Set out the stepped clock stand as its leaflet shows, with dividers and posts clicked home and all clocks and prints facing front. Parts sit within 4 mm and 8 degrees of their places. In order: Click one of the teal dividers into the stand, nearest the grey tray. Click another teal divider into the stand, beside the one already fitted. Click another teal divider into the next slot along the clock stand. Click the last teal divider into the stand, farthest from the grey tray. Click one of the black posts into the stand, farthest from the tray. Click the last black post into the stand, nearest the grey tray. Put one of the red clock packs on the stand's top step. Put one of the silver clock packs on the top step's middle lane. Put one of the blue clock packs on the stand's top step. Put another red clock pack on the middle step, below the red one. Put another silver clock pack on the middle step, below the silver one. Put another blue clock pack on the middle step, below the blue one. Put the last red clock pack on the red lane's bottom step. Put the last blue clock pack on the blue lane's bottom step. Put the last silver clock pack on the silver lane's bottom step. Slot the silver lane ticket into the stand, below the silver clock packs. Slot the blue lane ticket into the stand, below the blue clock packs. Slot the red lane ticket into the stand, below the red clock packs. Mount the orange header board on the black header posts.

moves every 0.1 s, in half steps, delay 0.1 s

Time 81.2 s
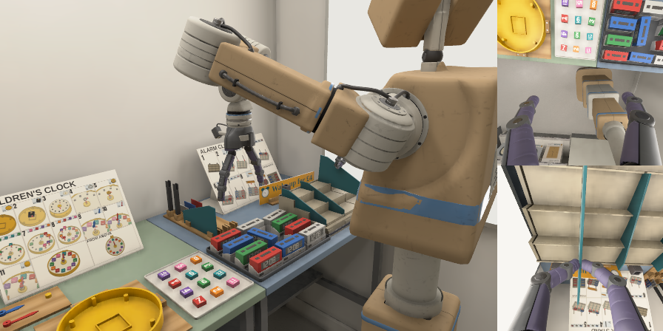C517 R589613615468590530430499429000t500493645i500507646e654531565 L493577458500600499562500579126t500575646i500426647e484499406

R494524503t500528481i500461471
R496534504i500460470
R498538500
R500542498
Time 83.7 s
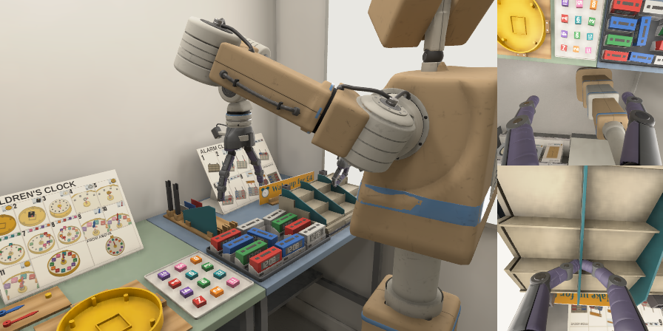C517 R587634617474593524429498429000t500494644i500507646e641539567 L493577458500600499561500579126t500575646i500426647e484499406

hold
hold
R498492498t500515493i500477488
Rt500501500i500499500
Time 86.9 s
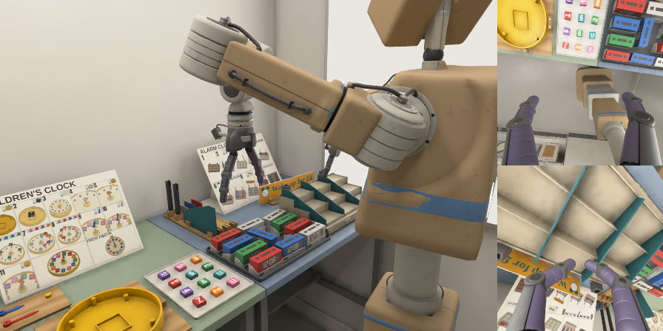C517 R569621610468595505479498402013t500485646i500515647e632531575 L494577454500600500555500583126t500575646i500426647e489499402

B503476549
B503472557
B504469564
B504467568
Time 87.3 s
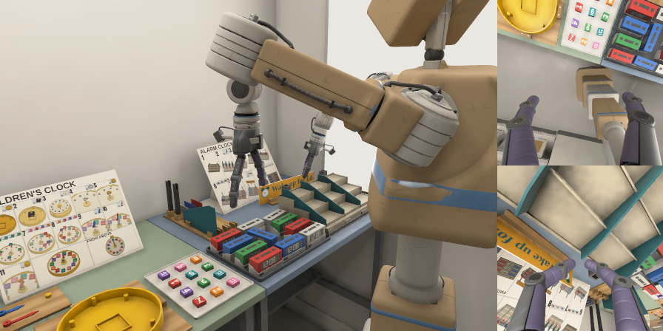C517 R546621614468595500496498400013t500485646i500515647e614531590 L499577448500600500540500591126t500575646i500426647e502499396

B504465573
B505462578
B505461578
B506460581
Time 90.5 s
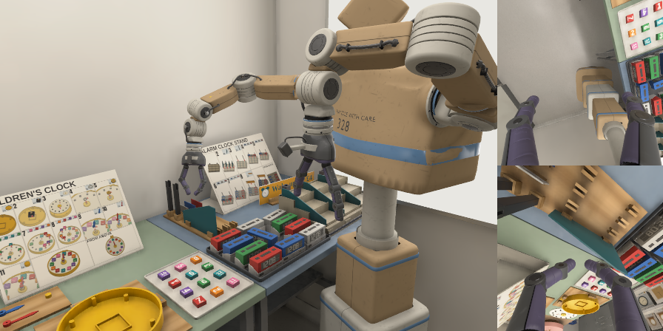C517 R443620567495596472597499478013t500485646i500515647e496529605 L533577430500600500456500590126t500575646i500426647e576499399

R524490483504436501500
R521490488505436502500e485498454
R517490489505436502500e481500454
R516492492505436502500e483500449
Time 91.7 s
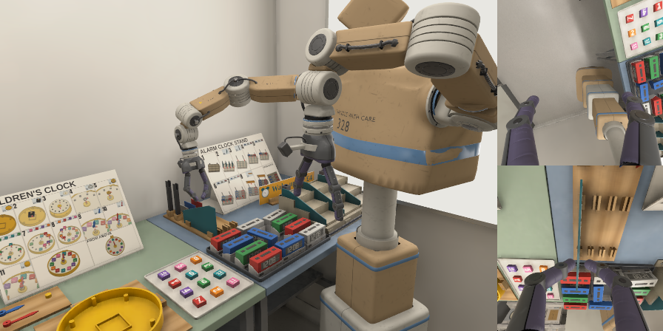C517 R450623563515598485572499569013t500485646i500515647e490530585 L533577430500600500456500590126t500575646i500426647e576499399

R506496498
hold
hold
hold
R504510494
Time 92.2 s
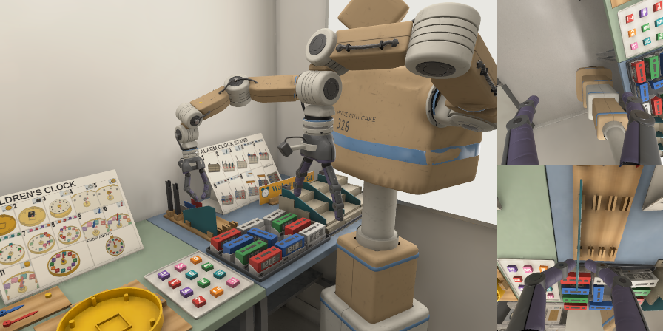C517 R450623563514598485572500569013t500485646i500515647e490530585 L533577430500600500456500590126t500575646i500426647e576499399

R505522492501498502500
R508524493
R507518495
R505518496
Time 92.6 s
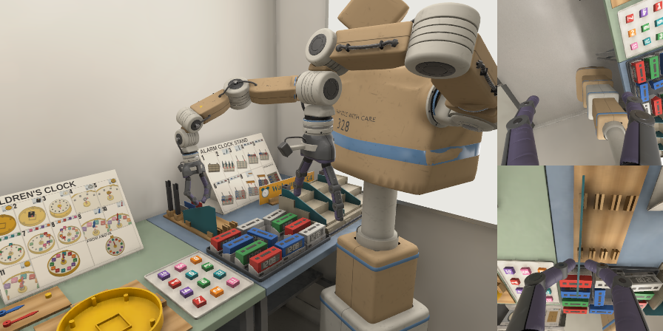C517 R450628561514598486572500570013t500485646i500515647e489534584 L533577430500600500456500590126t500575646i500426647e576499399

R506516498
R504516501
R504514501
R504508499
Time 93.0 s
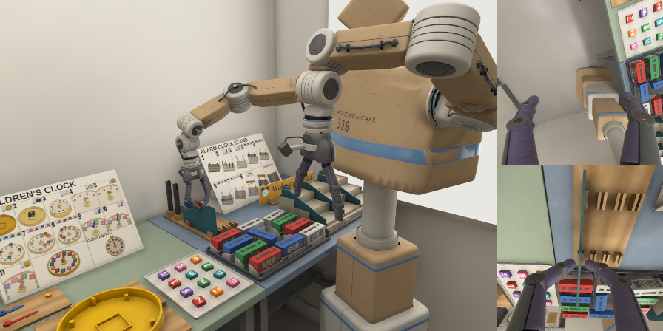C517 R450632561514598486572500570013t500485646i500515647e489537582 L533577430500600500456500590126t500575646i500426647e576499399

R506500498
hold
hold
Rt500505500i500495500
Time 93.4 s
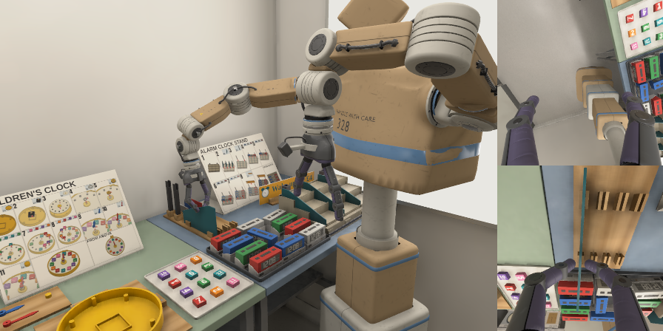C517 R450633561514598486572500570013t500485646i500515647e489537582 L533577430500600500456500590126t500575646i500426647e576499399

hold
Rt500505500i500495500
Rt500505500i500494500
Rt500505500i500495500
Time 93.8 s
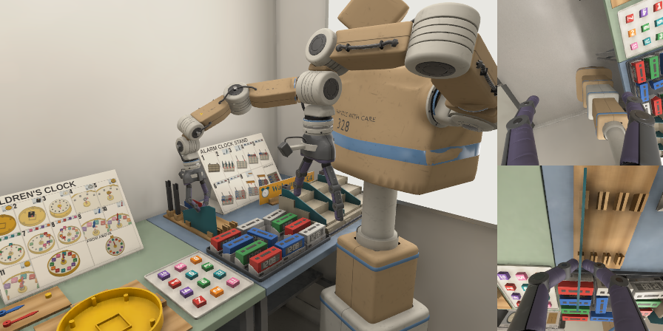C517 R450633561514598486572500570003t500490646i500510647e489537582 L533577430500600500456500590126t500575646i500426647e576499399

Rt500503500i500497500
Rt500505497i500491495
Rt500511494i500482490
Rt500515491i500476486
Rt500515492
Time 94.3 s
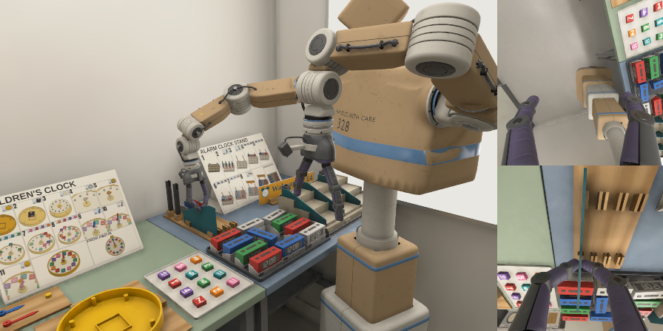C517 R450633561514598486572500570000t500492646i500508646e489537582 L533577430500600500456500590126t500575646i500426647e576499399

Rt500515492
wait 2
R504482501
R504468501
R504450501
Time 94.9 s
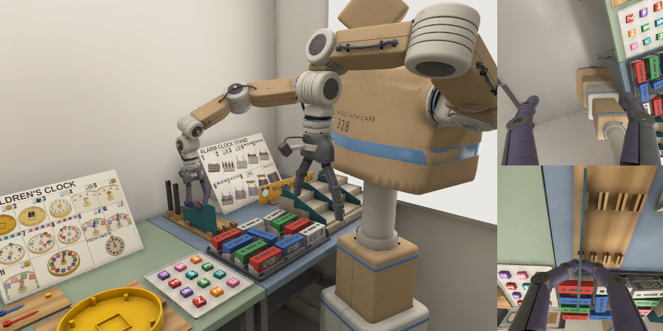C517 R450631561514598486572500570000t500493645i500507646e489535583 L533577430500600500456500590126t500575646i500426647e576499399

R506432498
R506412498
R506398500
R506392500
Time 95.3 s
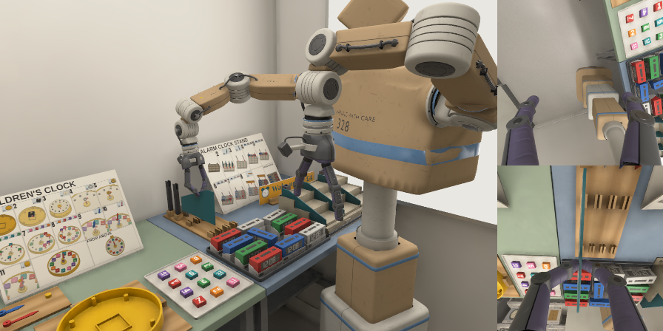C517 R450616561513598486572501570000t500493645i500507646e490527586 L533577430501600500456500590126t500575646i500426647e576499399

R504396499499504498500
R495420498497524499500
R488448496497544499500
R488474496498550501500
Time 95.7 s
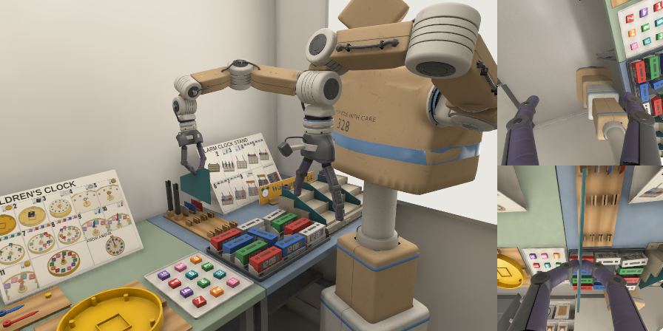C517 R448596561511598482582501557000t500493645i500507646e492516589 L533577430500600500456500590126t500575646i500426647e576499399

R487488494498546501500e503498509
R492496496498536501500
R494494496498526501500
hold
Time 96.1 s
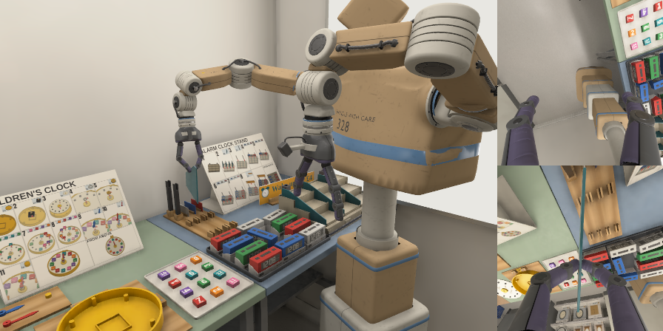C517 R444595560505598479595502531000t500493645i500507646e493516592 L533577430500600500456500590126t500575646i500426647e576499399

hold
hold
hold
hold
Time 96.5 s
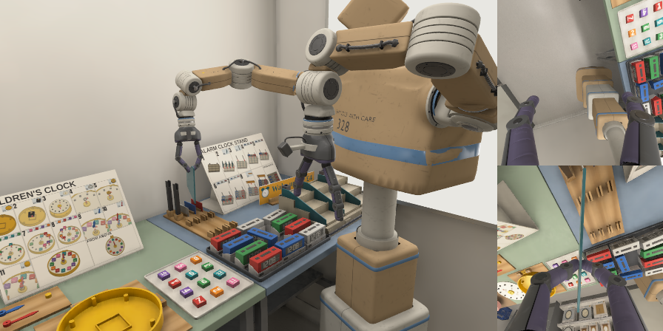C517 R444595560504597478595503530000t500493645i500507646e493516592 L533577430500600500456500590126t500575646i500426647e576499399

R506498500
hold
hold
R506496498
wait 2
B500501496
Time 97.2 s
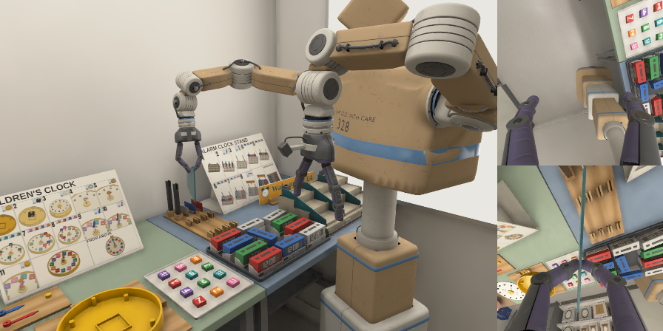C517 R444596560504598478595503530000t500493645i500507646e493516592 L533577430500600500456500590126t500575646i500426647e576499399

B499504489
B499508480
B499511472
B498513465
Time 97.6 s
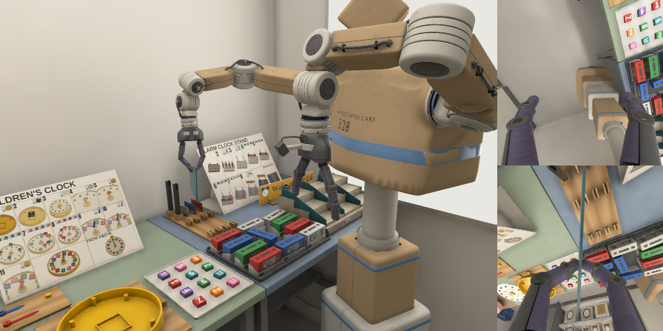C517 R447596564504597478596502527000t500493645i500507646e497516594 L531577431501600500459501591126t500575646i500426647e573499398

B498516457
B498520449
B497522443
B497523438
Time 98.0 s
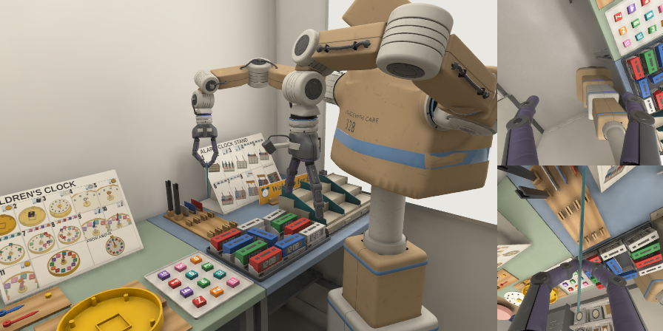C517 R458596576501597478599503514000t500493645i500507646e512516600 L526577434500600500471500596126t500575646i500426647e562499396

B497526431
B497528427
B497529425
B497530423
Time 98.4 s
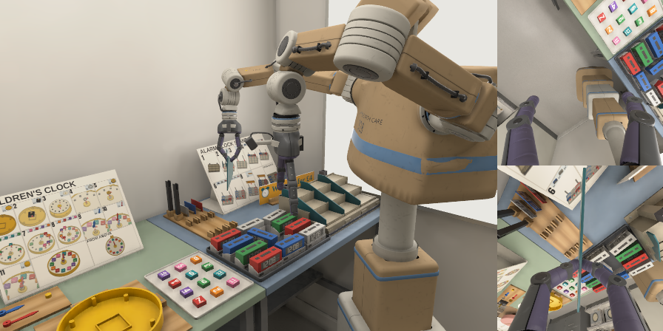C517 R483595595496597478600503491000t500493645i500507646e544516606 L516577441500600500494500600126t500575646i500426647e541499396

R504496499500502500500 B497531418
R504496496 B497531418
B497532416
B497532416
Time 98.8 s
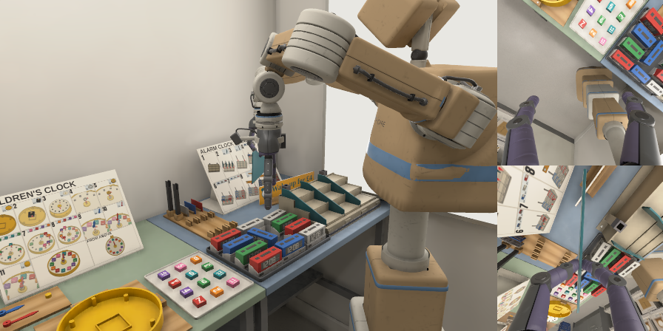C517 R509595607491597480595503470000t500493645i500507646e568516606 L509577449500600499515500599126t500575646i500426647e526499400

B498531420
B498531421
B497529424
B497527429
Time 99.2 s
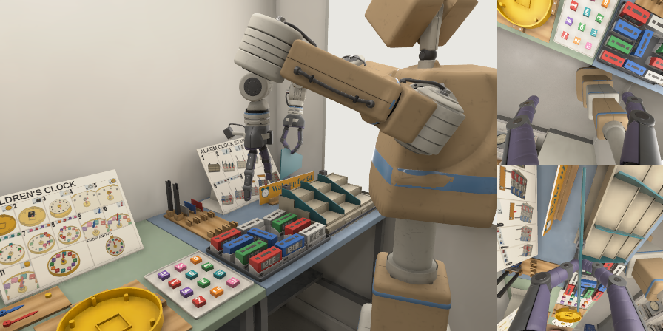C517 R542595613486597482585503447000t500493645i500507646e599516598 L503577461500600499539500592126t500575646i500426647e507499409

B497525433
B497523438
B498523442
B498520449
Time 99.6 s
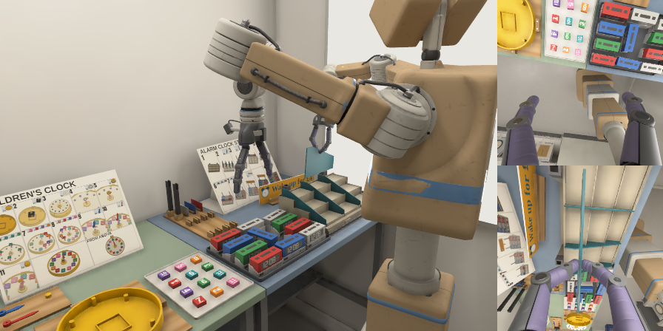C517 R573596612482597486570503429000t500493645i500507646e627516582 L500577473500600499559501581126t500575646i500426647e491499422

B498516457
B498514464
B498511471
R502496496 B499508479
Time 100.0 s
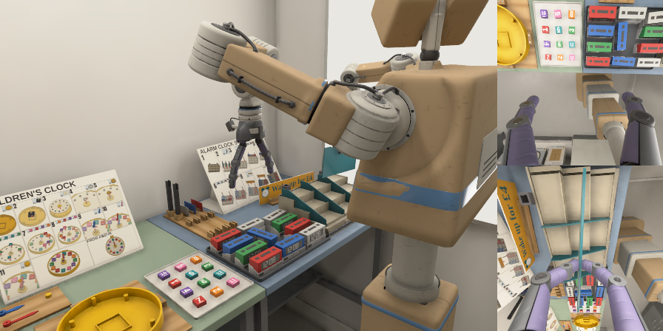C517 R589596608481597488561503421000t500493645i500507646e638516573 L499577479500600499569500573126t500575646i500426647e485499429

B500505488
hold
hold
hold
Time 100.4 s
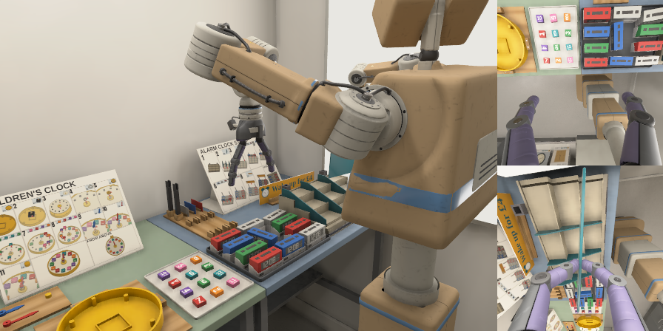C517 R593595607480597489559503419000t500493645i500507646e639516571 L499577481500600499571500570126t500575646i500426647e484499431

hold
hold
hold
hold
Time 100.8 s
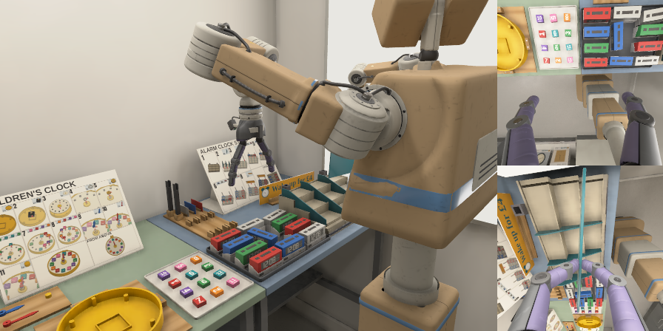C517 R593595607480597489559503419000t500493645i500507646e640516571 L499577481500600500571500570126t500575646i500426647e484499430

hold
R502496504502516502500
R502494516502532502500
R502494524502548502500
R505494530502560504500
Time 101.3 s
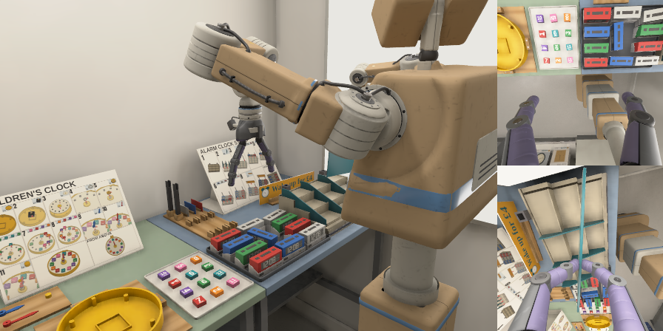C517 R593595609479597492549504413000t500493645i500507646e641517572 L499577481500600499571500571126t500575646i500426647e484499430

R509494536504564504500
R515494538504564504500
R519494538506564504500
R525494538506566502500
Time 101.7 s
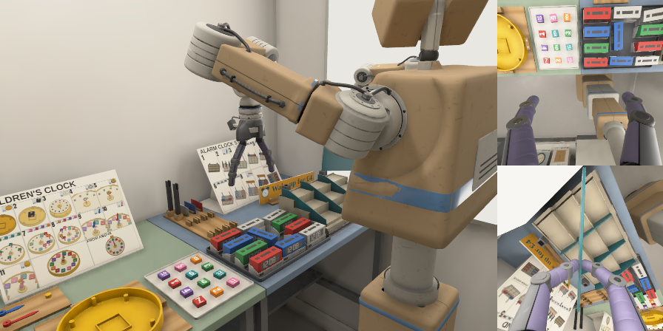C517 R595595618475597505504506400000t500493645i500507646e645519572 L499577481500600499571500571126t500575646i500426647e484499430

R529494535504566502500
R533494533506566502500
R535498531506564500500
R534506525506560500500
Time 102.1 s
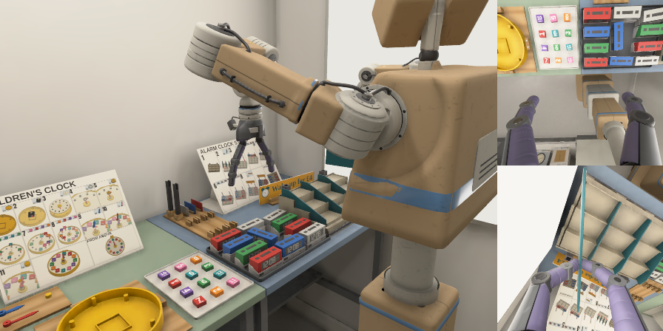C517 R602595628481596521450510414000t500493645i500507646e649521572 L499577481500600499571500571126t500575646i500426647e483499430

R526528518504542500500
R518548510502522500500
R508548504
R502536498
